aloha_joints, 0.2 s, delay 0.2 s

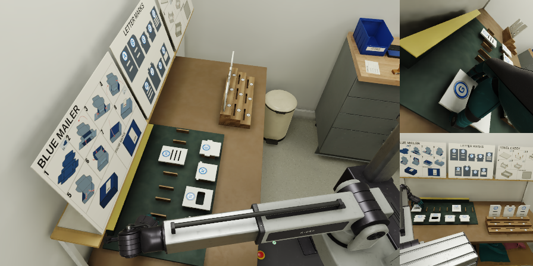R joints 2 89 258 -35 -101 105, 762 -130 37, 0 0 -100, -35 -94 0, 84, tips 16 0 122, 21 100 120, 4 98 123, -12 98 120, -28 95 102. Torso joints 546. Base. Camera 676 371 1139, -14 -65 -75, -98 18 3
[0.029, 1.559, 0.258, -0.617, -1.755, 1.840, 0.90, 0.016, 0.000, 0.122, 0.021, 0.100, 0.120, 0.004, 0.098, 0.123, -0.012, 0.098, 0.120, -0.028, 0.095, 0.102, 0.546, 0.000, 0.000, 0.000]

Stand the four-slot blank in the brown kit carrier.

[0.087, 1.611, 0.227, -0.643, -1.735, 1.782, 0.74, 0.015, 0.014, 0.123, 0.021, 0.097, 0.121, 0.004, 0.091, 0.123, -0.012, 0.095, 0.120, -0.028, 0.095, 0.102, 0.546, 0.000, 0.000, 0.000]
